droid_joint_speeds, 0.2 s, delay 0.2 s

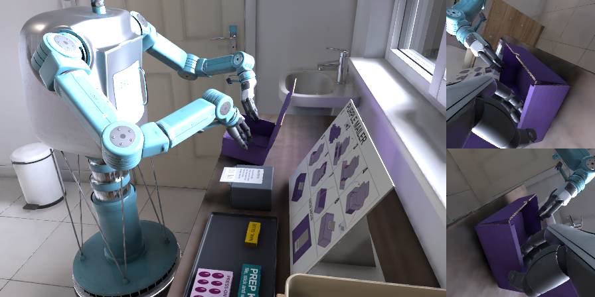R joints 56 31 -58 98 63 -56 -46, 536 -55 82, 40 4 -92, 1 100 4, 20, tips 16 38 122, 21 73 126, 4 72 126. L joints 43 39 -31 95 76 -69 -73, 542 192 83, 39 -5 -92, 4 100 -3, 23, tips 15 -28 124, 22 -66 125, 4 -65 125. Torso joints 265. Base. Camera 657 -1038 586, -17 87 -46, 98 18 -4

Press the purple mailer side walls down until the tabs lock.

[-0.27, 0.07, -0.03, 0.23, -0.60, 0.25, 0.12, 0.87, 0.000, 0.000, 0.000, -0.003, -0.013, -0.004, -0.001, -0.013, -0.005, -0.37, 0.10, 0.06, 0.31, -0.28, 0.44, -0.09, 0.93, 0.000, 0.000, 0.000, 0.000, 0.000, 0.000, 0.000, 0.000, 0.000, 0.000, 0.000, 0.000, 0.00]
